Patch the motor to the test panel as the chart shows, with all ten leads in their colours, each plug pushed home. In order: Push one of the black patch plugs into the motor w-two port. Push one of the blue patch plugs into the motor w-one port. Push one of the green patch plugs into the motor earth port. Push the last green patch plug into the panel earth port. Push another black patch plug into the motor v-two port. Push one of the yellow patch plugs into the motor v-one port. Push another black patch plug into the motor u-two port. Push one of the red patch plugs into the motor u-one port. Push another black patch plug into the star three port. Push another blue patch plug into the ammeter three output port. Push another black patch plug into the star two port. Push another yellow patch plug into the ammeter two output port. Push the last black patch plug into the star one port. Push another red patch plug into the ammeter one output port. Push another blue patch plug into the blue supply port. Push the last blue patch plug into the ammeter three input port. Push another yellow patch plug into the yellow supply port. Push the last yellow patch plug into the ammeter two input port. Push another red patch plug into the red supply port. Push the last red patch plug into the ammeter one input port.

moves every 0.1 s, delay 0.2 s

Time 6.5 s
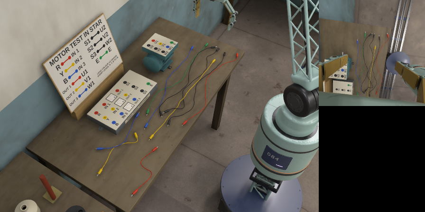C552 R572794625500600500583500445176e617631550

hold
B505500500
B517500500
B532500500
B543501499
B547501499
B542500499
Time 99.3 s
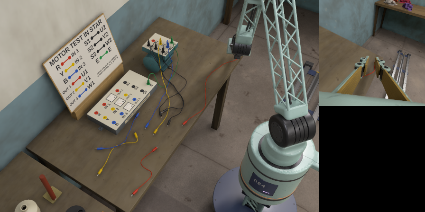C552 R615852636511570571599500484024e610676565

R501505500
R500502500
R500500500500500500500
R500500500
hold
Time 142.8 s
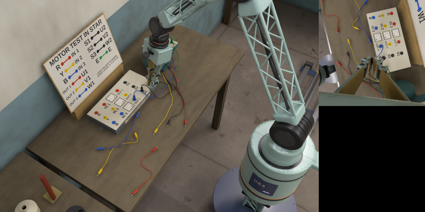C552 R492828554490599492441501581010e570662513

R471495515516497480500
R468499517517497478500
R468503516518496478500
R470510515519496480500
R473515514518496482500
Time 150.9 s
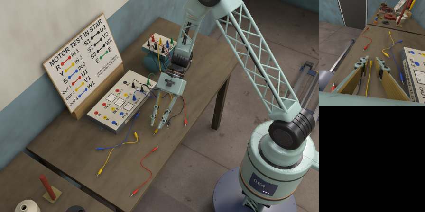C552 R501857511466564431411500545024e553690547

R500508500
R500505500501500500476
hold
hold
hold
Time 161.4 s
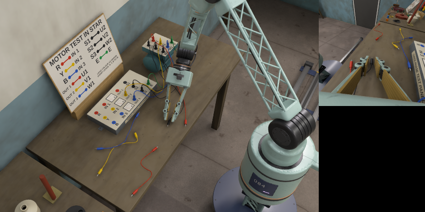C552 R517862524476564427405500531024e560695559

hold
hold
hold
hold
hold
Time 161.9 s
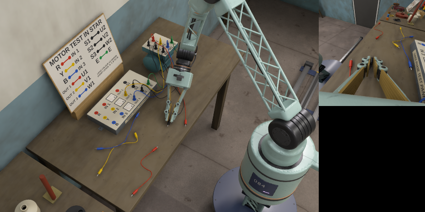C552 R517862524476564427405500531011e560695559

hold
R499500500
R499495500
R499487501
R494476507503501499500
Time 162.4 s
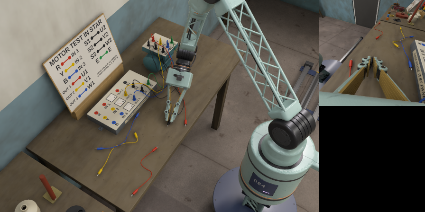C552 R517862524477564427405500531010e560694558

R487467514507502497500
R479463521513504495500
R473463527517506494500
R471466527520507493500
R471469525522508491500
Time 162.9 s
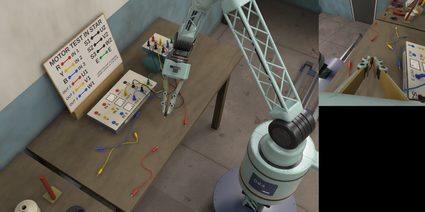C552 R510846531477575438406501535010e568676541

R471472523523508491500
R471476523522508491500
R471480522520507491500
R470484522519507490500
R469488523520507489500
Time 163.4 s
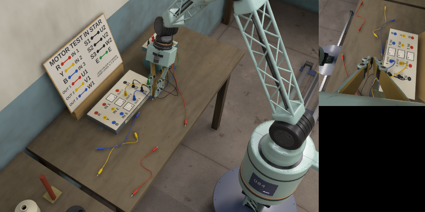C552 R495831545487595473412501548010e570664517

R468492524520507489500
R467495524520507489500
R464498527521507487500
R460501530523508485500
R462504528521508485500
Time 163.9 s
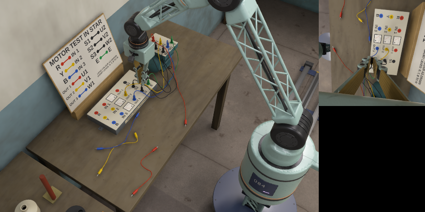C552 R478825558506600506420502560010e553671509

R466507525519506486500
R470509523517505487500
R473516520516505488500
R478526516514504489500
R483533512513503490500
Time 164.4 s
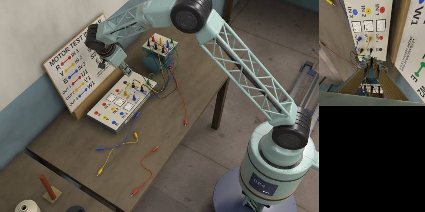C552 R460827572534588532429502571010e523696508

R490533506509502492500
R495528502506500496500
R499520501
R501512500
R500505500
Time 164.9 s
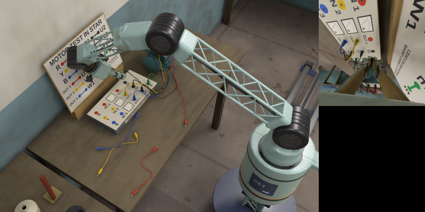C552 R453841576548576543433500575010e508716508

hold
hold
hold
hold
R500504499499500497500
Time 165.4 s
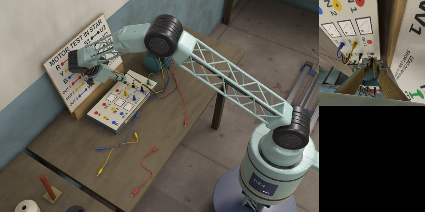C552 R453843576547577543433499574010e508716508

R500507499498500496500
R499509500
R500508500
R500509500500500500500
R500510500
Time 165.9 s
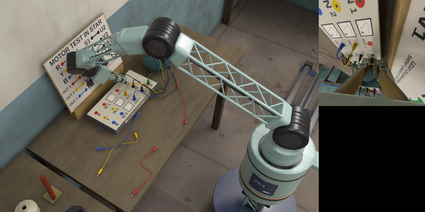C552 R453847576550576542433503574010e506720509

R500512500
R500514500
R501517500
R501519500
R501517500
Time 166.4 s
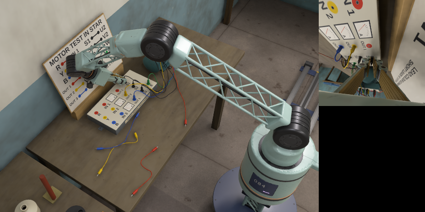C552 R453849576551574543433503574010e504723509

R500514500
R500507500
R501500501
R501498501
R500498500
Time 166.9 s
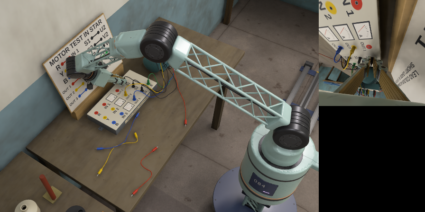C552 R453850576551575543433503574010e504722509

hold
hold
R500500500500500501500
hold
R500500500500500500500
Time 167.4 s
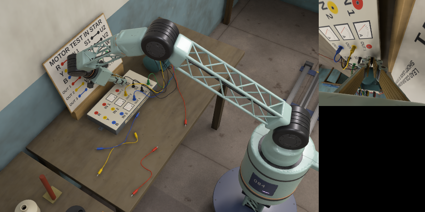C552 R453849576550576542433503574010e505721510

hold
R500500500500500500514
hold
hold
hold
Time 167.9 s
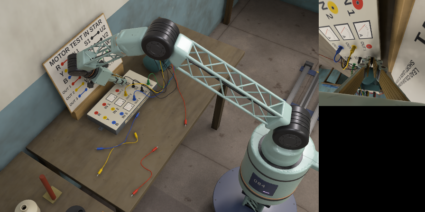C552 R453849576550576541433503574011e505721510

hold
hold
R499498499500500499500
R496493496
R491486493
R487476489
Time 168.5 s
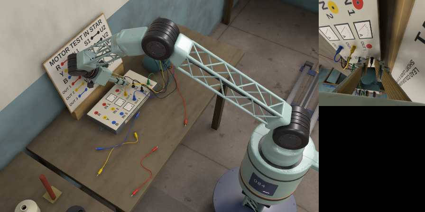C552 R453849576550576541433504574024e505721509

R490472487499499502500
R502474487496496505500
R516480487492494508500
R526488485490494510500
R530492483488494511500
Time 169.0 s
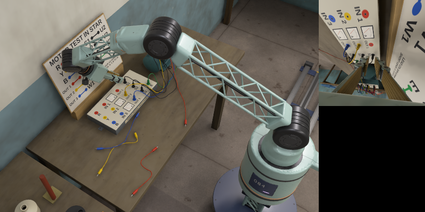C552 R450836569545580541430503571024e513707505

R532494481487494511500
R535494480485493511500
R538495479483492512500
R539495479482492512500
R539497480481492511500
